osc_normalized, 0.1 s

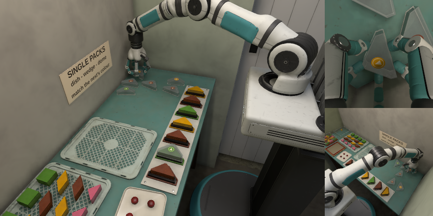R 726 -261 44, 0 0 -100, 100 -1 0, 55, tips 0 -36 146, 33 -11 146, 21 28 146, -21 29 146, -33 -11 145. Base. Camera 234 736 662, 26 -74 -62, -94 -33 0

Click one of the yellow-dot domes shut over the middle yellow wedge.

[-0.039, 0.029, 0.050, 0.000, 0.000, 0.014, 0.49, 0.000, 0.000, 0.000, 0.000, 0.000, 0.000, 0.000, 0.000, 0.000, 0.000, 0.000, 0.000, 0.000, 0.000, 0.000, 0.000, 0.000, 0.000]
